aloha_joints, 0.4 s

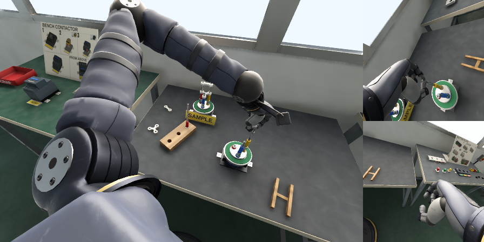R joints 26 132 -48 131 136 -19 -7, 360 -399 242, 0 26 -97, 100 0 0, 11, tips 17 28 106, 18 66 108, 6 43 74, -10 40 66, -21 39 59. L joints 120 47 -125 122 63 -53 74, 516 161 199, 0 1 -100, -98 21 0, 0, tips 18 -37 106, 19 -53 109, 7 -45 63, -10 -42 56, -22 -42 51. Torso joints 674. Base. Head 50 47. Camera 102 62 606, 44 52 -73, 76 -65 0
[2.087, 0.818, -2.189, 2.121, 1.095, -0.917, 1.283, 0.00, 0.018, -0.037, 0.106, 0.019, -0.053, 0.109, 0.007, -0.045, 0.063, -0.010, -0.042, 0.056, -0.022, -0.042, 0.051, 0.446, 2.302, -0.832, 2.279, 2.367, -0.336, -0.118, 0.12, 0.017, 0.028, 0.106, 0.018, 0.066, 0.108, 0.006, 0.043, 0.074, -0.010, 0.040, 0.066, -0.021, 0.039, 0.059, 0.674, 0.000, 0.000, 0.000, 0.865, 0.818]

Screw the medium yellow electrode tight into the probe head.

[2.049, 0.912, -2.170, 1.992, 1.564, -0.640, 0.296, 0.00, 0.020, -0.052, 0.097, 0.023, -0.036, 0.096, 0.007, -0.045, 0.063, -0.011, -0.042, 0.056, -0.022, -0.042, 0.051, 0.447, 2.305, -0.833, 2.281, 2.367, -0.335, -0.118, 0.11, 0.017, 0.029, 0.106, 0.018, 0.066, 0.108, 0.006, 0.043, 0.074, -0.010, 0.040, 0.065, -0.021, 0.039, 0.059, 0.674, 0.000, 0.000, 0.000, 0.865, 0.818]
